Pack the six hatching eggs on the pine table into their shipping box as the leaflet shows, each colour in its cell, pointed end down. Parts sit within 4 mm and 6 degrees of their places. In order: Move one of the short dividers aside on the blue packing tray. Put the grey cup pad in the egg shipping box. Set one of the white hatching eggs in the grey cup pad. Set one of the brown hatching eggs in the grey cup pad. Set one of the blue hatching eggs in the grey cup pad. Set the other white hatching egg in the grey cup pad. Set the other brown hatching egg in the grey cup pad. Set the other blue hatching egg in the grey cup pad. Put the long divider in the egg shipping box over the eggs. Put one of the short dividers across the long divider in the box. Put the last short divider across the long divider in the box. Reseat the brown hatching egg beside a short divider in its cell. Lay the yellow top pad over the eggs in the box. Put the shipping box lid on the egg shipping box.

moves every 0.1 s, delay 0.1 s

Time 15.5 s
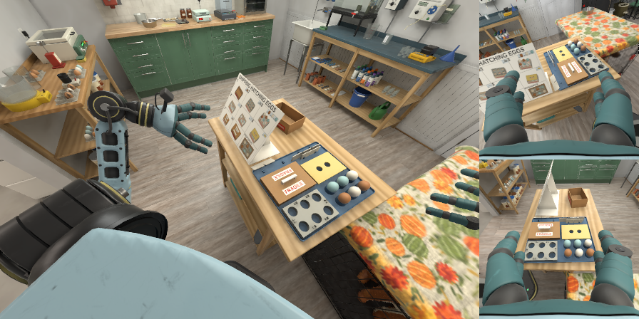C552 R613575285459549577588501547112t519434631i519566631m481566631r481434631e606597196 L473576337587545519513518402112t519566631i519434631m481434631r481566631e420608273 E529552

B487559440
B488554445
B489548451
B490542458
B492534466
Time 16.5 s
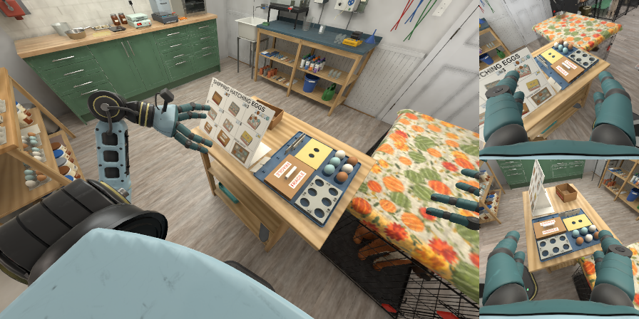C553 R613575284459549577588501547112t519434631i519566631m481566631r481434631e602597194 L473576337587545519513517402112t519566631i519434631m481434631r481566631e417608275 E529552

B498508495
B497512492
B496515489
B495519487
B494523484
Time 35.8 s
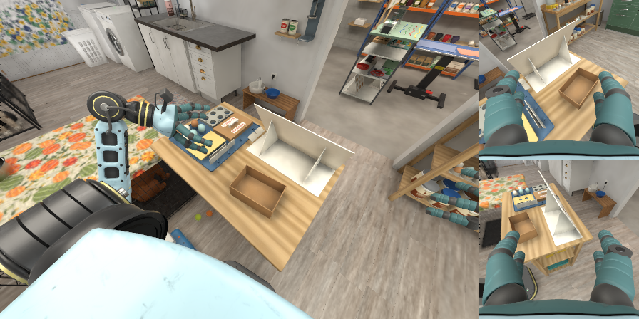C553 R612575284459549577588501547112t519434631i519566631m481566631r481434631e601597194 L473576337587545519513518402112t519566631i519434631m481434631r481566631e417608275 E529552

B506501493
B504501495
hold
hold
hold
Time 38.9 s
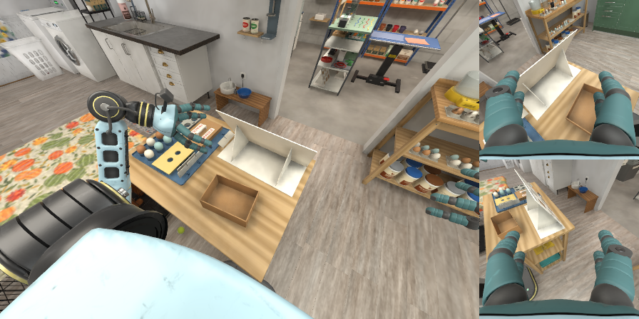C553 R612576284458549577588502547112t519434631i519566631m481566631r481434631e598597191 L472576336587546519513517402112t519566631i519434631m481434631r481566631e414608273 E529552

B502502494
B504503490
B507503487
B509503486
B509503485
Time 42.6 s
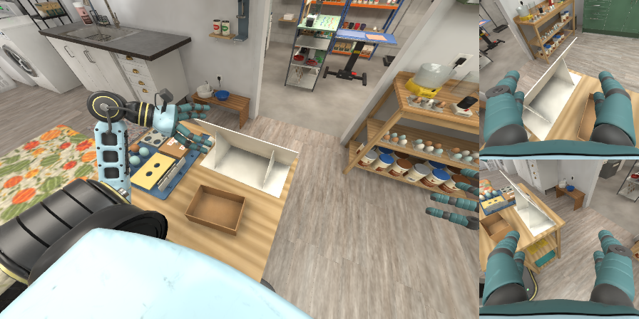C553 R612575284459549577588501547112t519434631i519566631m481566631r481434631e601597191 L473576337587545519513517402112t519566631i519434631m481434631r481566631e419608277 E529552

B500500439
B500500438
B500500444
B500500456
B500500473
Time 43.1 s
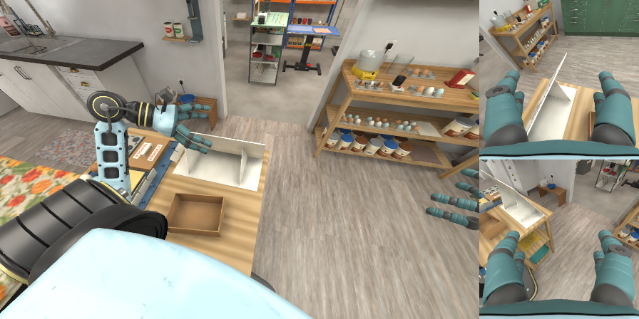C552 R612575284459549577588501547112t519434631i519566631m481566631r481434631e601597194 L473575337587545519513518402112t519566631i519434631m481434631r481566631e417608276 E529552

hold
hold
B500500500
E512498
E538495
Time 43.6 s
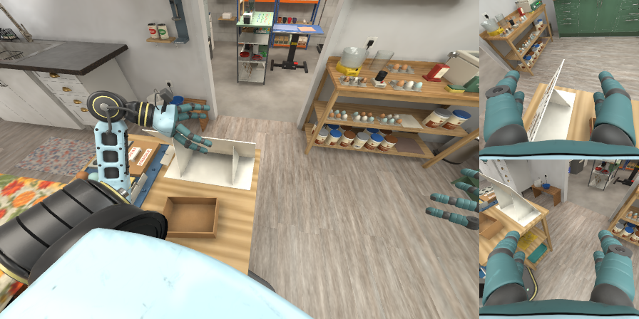C553 R612575284459549577588501547112t519434631i519566631m481566631r481434631e601597194 L473576337587545519513517402112t519566631i519434631m481434631r481566631e417608275 E529552

E566492
E582490
E575491
E549494
hold
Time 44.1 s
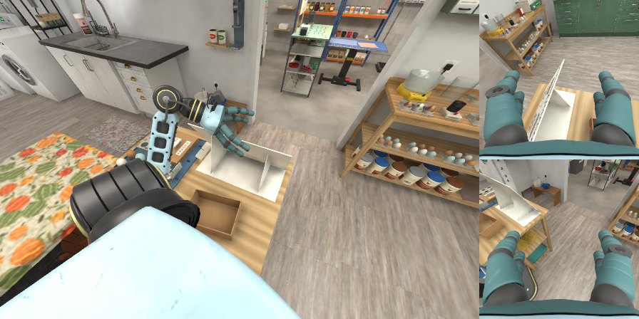C550 R625576246484549586598501518112t519434631i519566631m481566631r481434631e586598163 L507576339589545492482518403112t519566631i519434631m481434631r481566631e436609297 E547549

hold
hold
hold
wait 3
L502500501498500501500
L507501506492499503500
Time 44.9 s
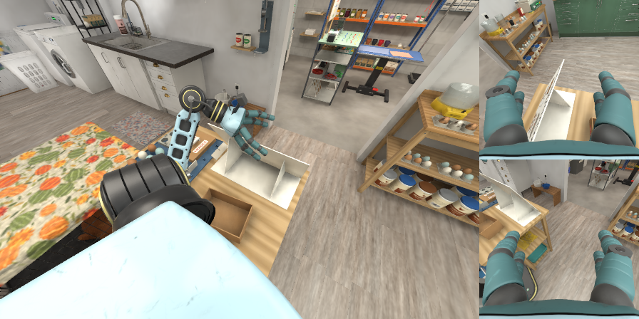C550 R626576236491549587600501509112t519434631i519566631m481566631r481434631e581598156 L517577337588545485474518405112t519566631i519434631m481434631r481566631e442609302 E552549

L514503513484498506500e510493522
L522505520476495511500e516488532
L528508527469491517500e520481540
L531512535464486525500e521471547
L528515543460478533500e520461551
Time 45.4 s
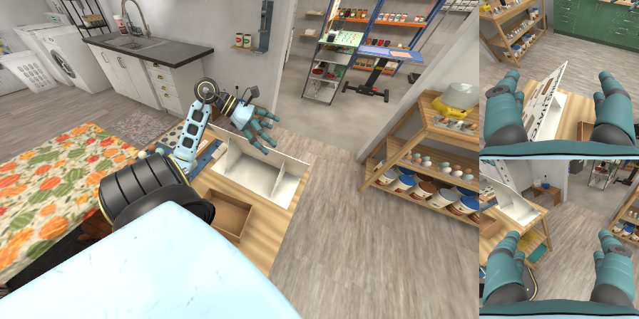C550 R626576236491549587600501509112t519434631i519566631m481566631r481434631e581598156 L524579344583550476478489403112t519566631i519434631m481434631r481566631e447605313 E552549

L519518553459468540500e517451551
L503519565460457545500e511444547
L480518576463445548500e504437541
L452514584466434548500e496436532
L425507585470425546500e488438522
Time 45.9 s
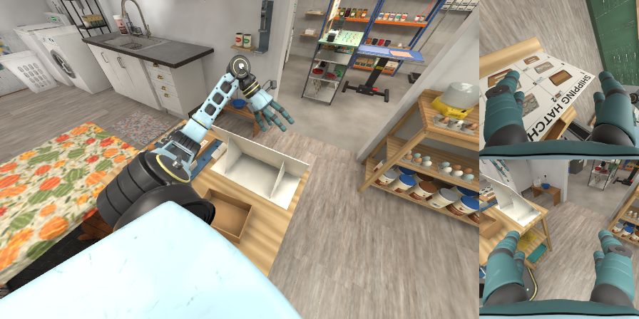C550 R626576235491549587600501509112t519434631i519566631m481566631r481434631e580598156 L528588371555579472556441442112t519566631i519434631m481434631r481566631e453578337 E552549

L403501580474420541500e482441514
L388495567478420535500e478449507
L383492551481424528500e477459501
L390492533484432522500e477468497
L407494518487444517500e481476496
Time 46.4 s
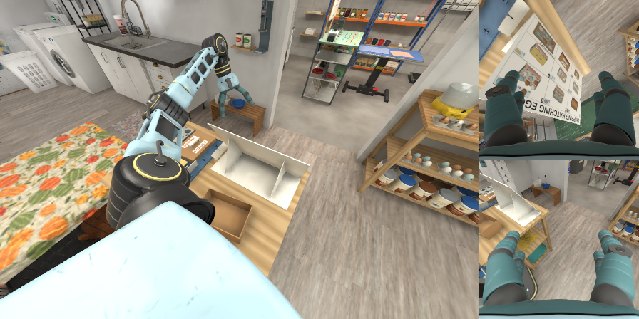C550 R626576235491549587600501509112t519434631i519566631m481566631r481434631e580598156 L490589400530594485587479545112t519566631i519434631m481434631r481566631e447559340 E552549

L431496508491459512500
L459497502495476507500
hold
L494499499
hold
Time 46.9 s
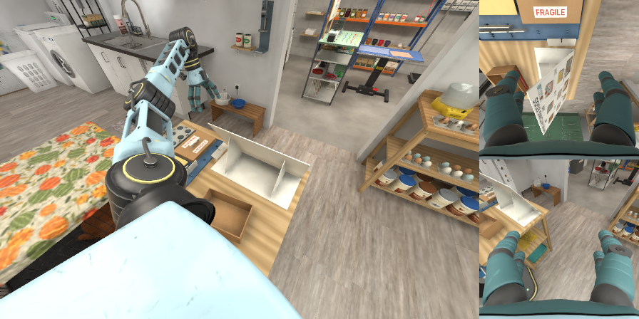C550 R626576236491549587600501509112t519434631i519566631m481566631r481434631e581598156 L462587406523596487549500587112t519566631i519434631m481434631r481566631e441553339 E552549

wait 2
L500499498
hold
R500502498 L500501498
R500506498e500506500 L500505498e500506500
R500512498e501513500 L500511498e500512500
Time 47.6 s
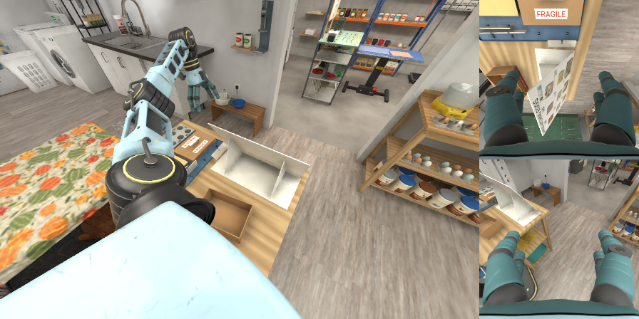C550 R626577235491549587600501509112t519434631i519566631m481566631r481434631e580598156 L462588406523597487549500587112t519566631i519434631m481434631r481566631e441553339 E552549

R499519499e501520500 L500518498e501520500
R499524499e500524500 L500524498e501524500
R500529499e498527500 L500529498e499527500
R500531498e497528500 L500531499e499527499
R500529498e498527500 L499528498e500527500
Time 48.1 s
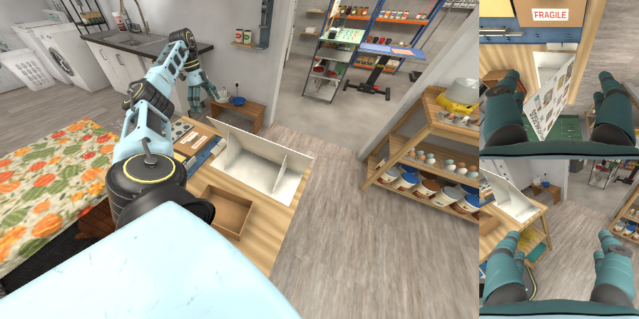C550 R626577235491549587600501509112t519434631i519566631m481566631r481434631e580597156 L462588406523597487549500587112t519566631i519434631m481434631r481566631e440551339 E552549

R499527498e499526500 L499526498e500526500
R499524499e501524500 L500523498e501525500
R500524499e501524500 L500523498e501525500
R500523499e501524500 L500523499e501524501
R500525498e501525500 L500524499e501525500
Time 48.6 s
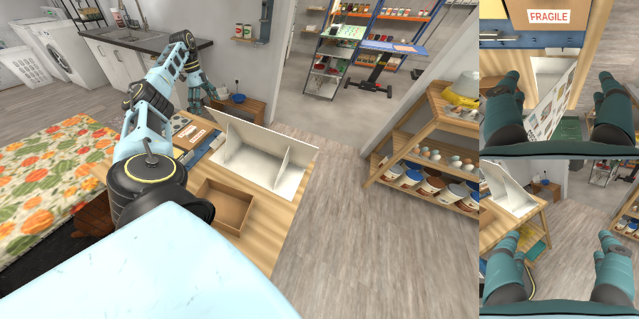C550 R626578236491549587600501509112t519434631i519566631m481566631r481434631e580598156 L462589406523597487549500587112t519566631i519434631m481434631r481566631e440552338 E552549

R499526498e500526500 L500525499e501526500
R499525498e501526501 L500524498e501526500
R500526499e500526501 L500526498e500527500
R500524499e501525501 L500524498e500526500
R500524499e501525500 L499523498e501525500
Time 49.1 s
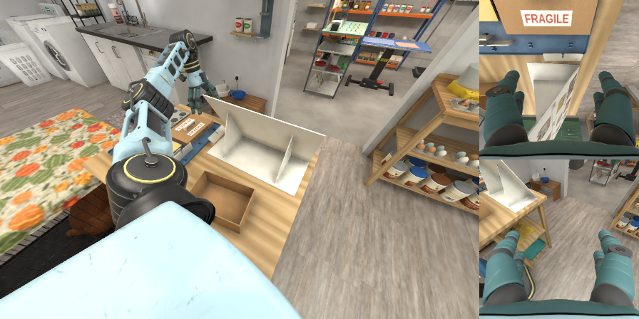C550 R626578235491549587600501509112t519434631i519566631m481566631r481434631e580599156 L462589406523597487549500587112t519566631i519434631m481434631r481566631e440553339 E552549

R500524499e501525500 L499523499e501526500
R500525499e500525500 L499524499e501526500
R500525498e500525500 L500524498e501525500
R499525498e500525500 L500525498e500525500
R499524498e501525500 L500524498e501525500
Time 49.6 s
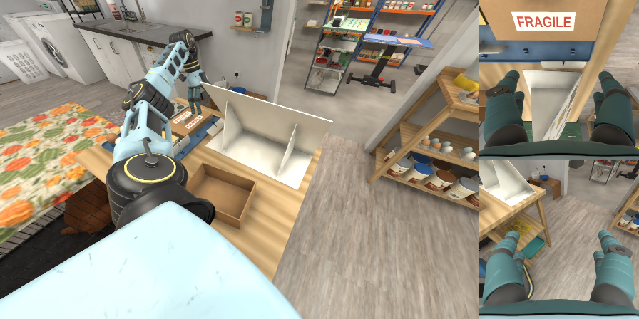C550 R626578235491549587600501509112t519434631i519566631m481566631r481434631e580597156 L462589406523597487549500587112t519566631i519434631m481434631r481566631e440552339 E552549

R499522499e502524501 L500521499e502525501
R500517499e504521501 L500516499e503522501
R500511499e503514501 L500510499e503515501
hold
hold
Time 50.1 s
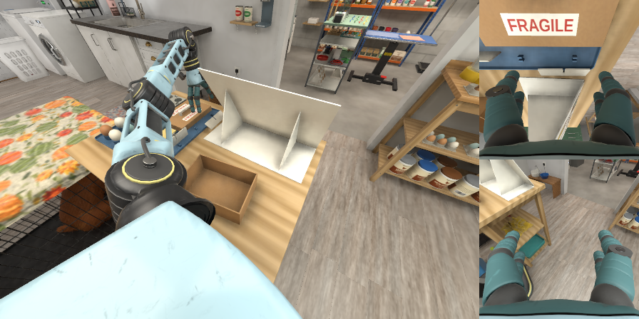C550 R626576235491549587600501509112t519434631i519566631m481566631r481434631e581598156 L462587406523597487549500587112t519566631i519434631m481434631r481566631e441552339 E552549

hold
hold
R500500499 Lt500505498i500495498m500495498r500505498
Lt500512494i500488494m500485492r500515492
Lm500482490r500518490
Lm500483489r500517489
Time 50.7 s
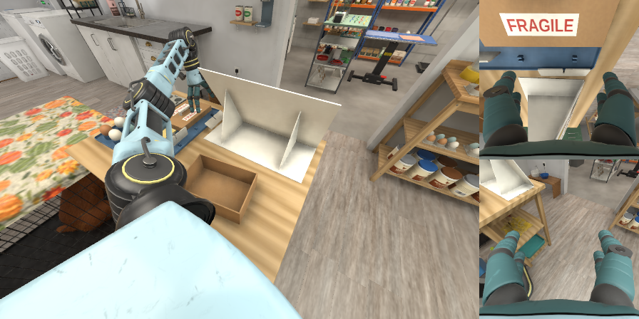C550 R626576235491549587600501509112t519434631i519566631m481566631r481434631e581598156 L462587406523597487549500587112t519574627i519427628m481426627r481574627e441552339 E552549

Lm500487491r500513491
Lm500490493r500510493
hold
hold
hold
hold
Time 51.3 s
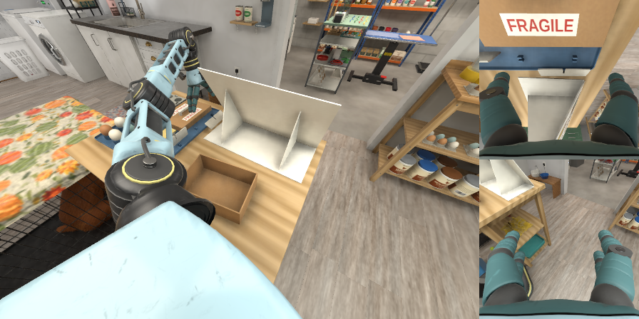C550 R626576235491549587600501509112t519434631i519566631m481566631r481434631e581598156 L462587406523597487549500587112t519578625i519422625m481408615r481592615e441552339 E552549

L500499498
L500498497
hold
hold
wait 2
L505506498499499498500m500498497r500502497
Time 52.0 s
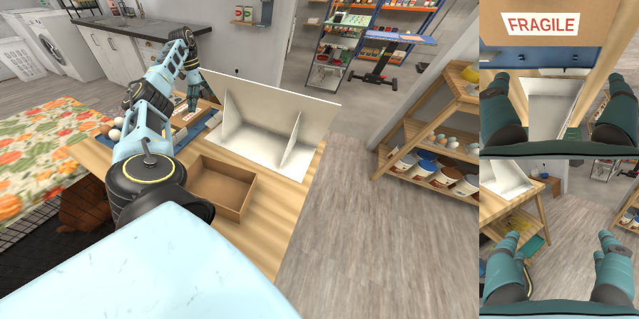C550 R626576235491549587600501509112t519434631i519566631m481566631r481434631e581598156 L462587405523597487549500587112t519578625i519422625m481408615r481592615e440552339 E552549

L511512498498499496500
L518518496496500494500
L522519494496500492500
L523521491495500490500
L522521489495499490500
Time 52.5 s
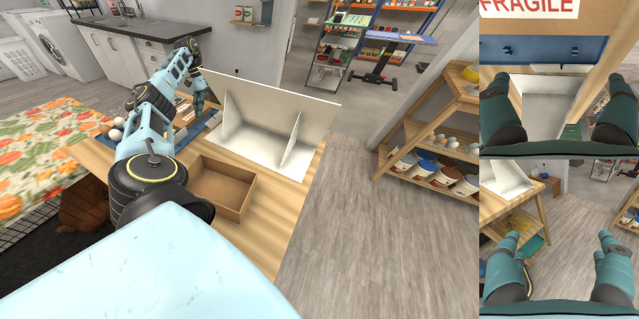C550 R626576235491549587600501509112t519434631i519566631m481566631r481434631e581598156 L468593404530594483549500587112t519578625i519422625m481405613r481595613e441554339 E552549

L516521491496500492500
L510521494
L504518496499500498500
L501514497
L500510498
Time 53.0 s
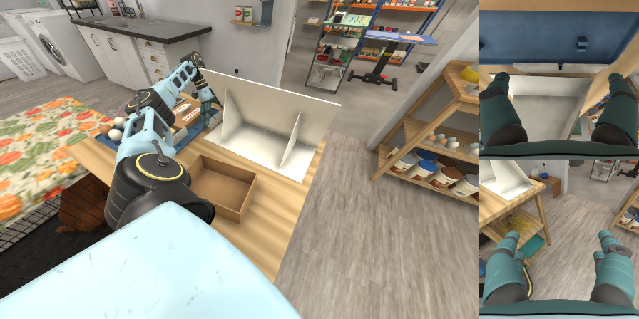C550 R626576235491549587600501509112t519434631i519566631m481566631r481434631e581598156 L474603402538590479549500587112t519578625i519422625m481405613r481595613e440558338 E552549

L499508499
L500505499
L500502499
hold
hold
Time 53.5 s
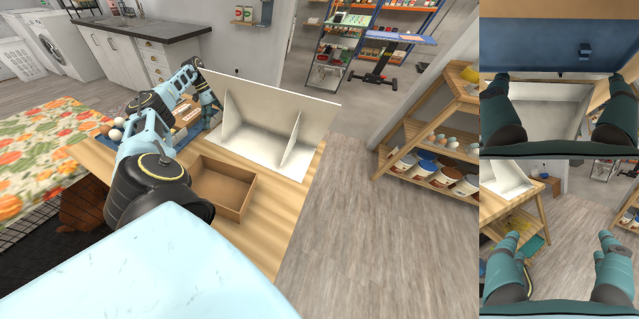C550 R626576235491549587600501509112t519434631i519566631m481566631r481434631e581598156 L474606402538590479549500587112t519578625i519422625m481405613r481595613e440559338 E552549

Lt500491505i500505503
Lt500488506i500508504
Li500508504
Li500508503
Lt500494502i500508503
Lt500492503
Lt500490503i500507503
Lt500489504
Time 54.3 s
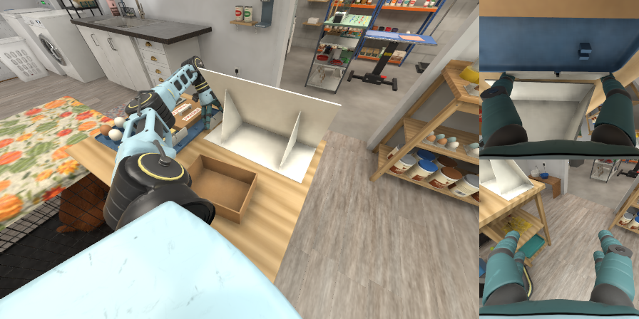C550 R626576236491549587600501509112t519434631i519566631m481566631r481434631e581598156 L474605402538590479549500587112t518568630i519429628m481405613r481595613e440559338 E552549

Lt500489504
hold
hold
L498494499
L497488500500500501500
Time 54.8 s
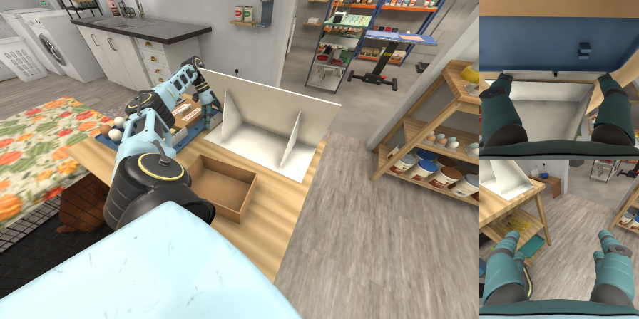C550 R626576236491549587600501509112t519434631i519566631m481566631r481434631e581598156 L474605402538590479549500587112t518564632i519426627m481405613r481595613e440559338 E552549

L495482501501500502500
L491479500503500504500
L482475497505500508500
L473473492507499512500
L467475482507499513500
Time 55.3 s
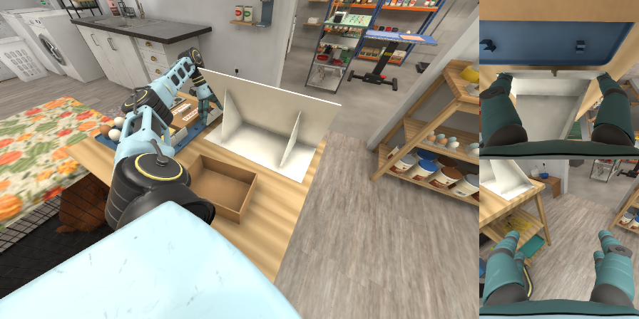C550 R626576235491549587600501509112t519434631i519566631m481566631r481434631e581598156 L471598402533592482549500587112t518563632i519426627m481405613r481595613e438556337 E552549

L466480471507500511500
L469485461504501508500
L473489454
L477494451499500500500e468461458
L480497450498499497500
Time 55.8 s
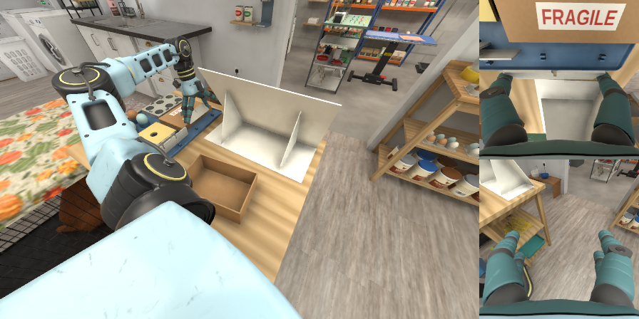C550 R626576236491549587600501509112t519434631i519566631m481566631r481434631e581598156 L457590391518598491549499587112t518563632i519426627m481405613r481595613e420537324 E552549

L483501449496499495500
L486503448495500493500
L489507449494500490500
L491512452493500488500
L494517459493500488500
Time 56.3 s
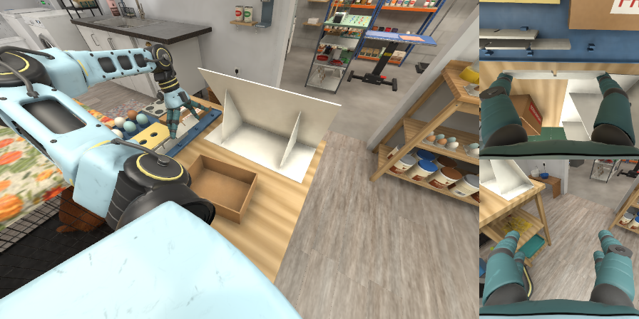C550 R626577236491549587600501509112t519434631i519566631m481566631r481434631e581598156 L450591369525596487548499588112t518563632i519426627m481405613r481595613e409527306 E552549

L496521468494501490500
L498520480496501493500
L499516490497501496500
L500509496
hold
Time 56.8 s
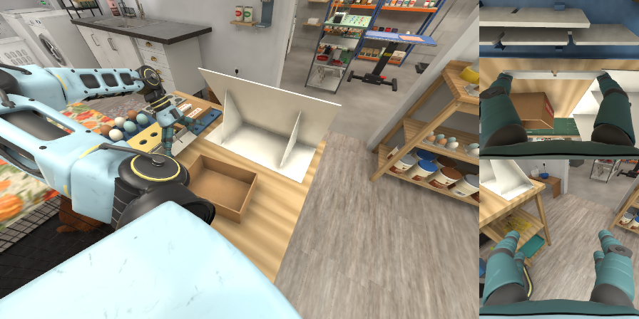C550 R626576236491549587600501509112t519434631i519566631m481566631r481434631e581598156 L449599356538590480548499587112t518563632i519426627m481405613r481595613e405528298 E552549

hold
hold
L500504499501499499500
L500509499501498499500
L500511499
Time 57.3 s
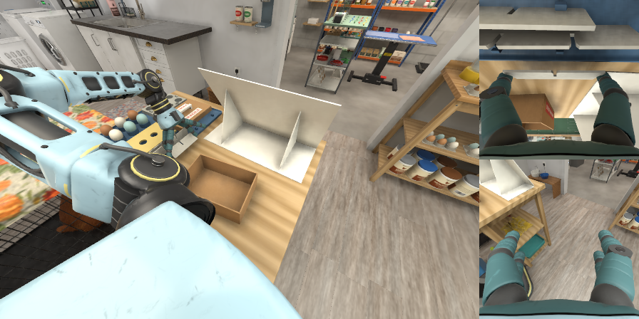C550 R626577236491549587600501509112t519434631i519566631m481566631r481434631e581598156 L449601356539590480548499588112t518563632i519426627m481405613r481595613e405529298 E552549

L499510499
L499508499
L499506499501500500500
L500504499
hold
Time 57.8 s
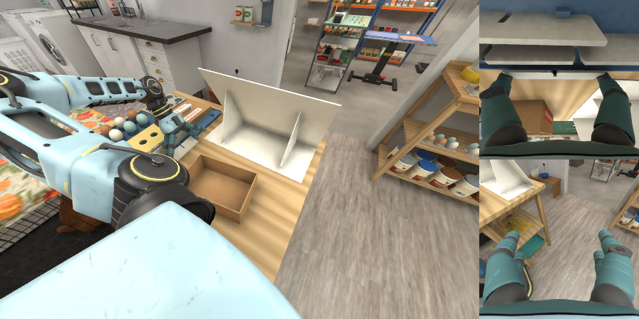C550 R626577236491549587600501509112t519434631i519566631m481566631r481434631e581598156 L449605356539590481547499588112t518563632i519426627m481405613r481595613e405529298 E552549

hold
hold
Lt500506498i500495497
Lt500510496i500492496
Lt500512494i500493495
Lt500505497i500494496
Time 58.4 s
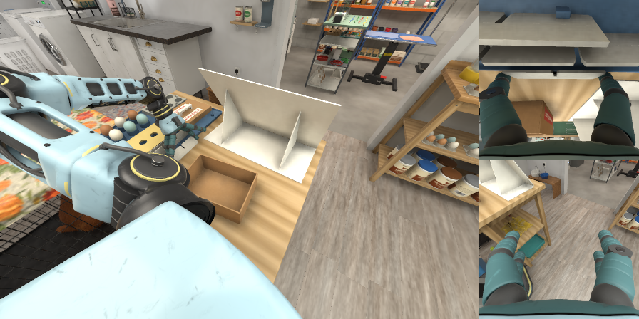C550 R626577236491549587600501509112t519434631i519566631m481566631r481434631e581598156 L449605356539590481547498588112t518570630i519421624m481405613r481595613e405529299 E552549

Lt500499500i500499499
Li500501501
hold
Lt500499501
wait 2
L499492499e498502496
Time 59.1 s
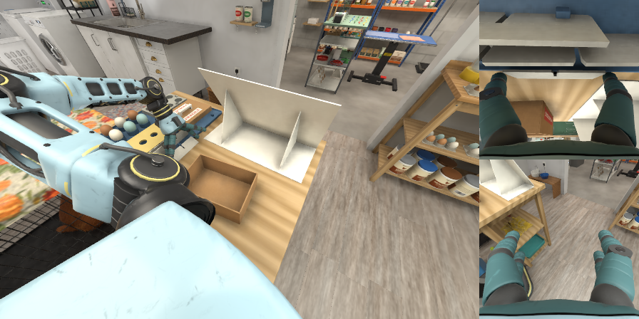C550 R626577236491549587600501509112t519434631i519566631m481566631r481434631e581598156 L449605356539590481547498588112t518571629i519419623m481405613r481595613e405529299 E552549

L500484499
L500479499500499500500
L500480499
L499486499
hold
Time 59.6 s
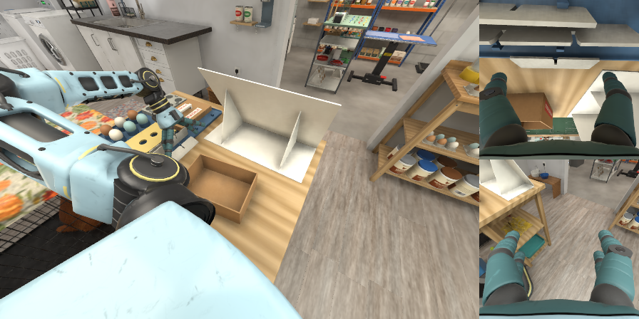C550 R626576236491549587600501509112t519434631i519566631m481566631r481434631e581598156 L449599356539590481547498589112t518571629i519419623m481405613r481595613e404529297 E552549

hold
hold
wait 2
L500490501t500483502i500527508m500539518r500461518
L499480505501499500500m500541518r500459518
L497468515504495502500
